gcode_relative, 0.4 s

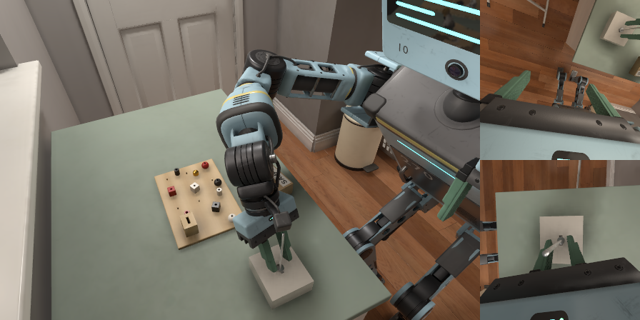R 572 -6 62, -6 41 -91, 99 13 0, 28. L 420 207 278, 0 0 -100, 0 -100 0, 110. Base. Camera 778 251 617, -34 -66 -67, -88 48 -3

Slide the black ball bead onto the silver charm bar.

T1 G91 G1 X1.8 Y-77.2 Z8.2 A0.0 B-0.1 C-0.5 S28.0
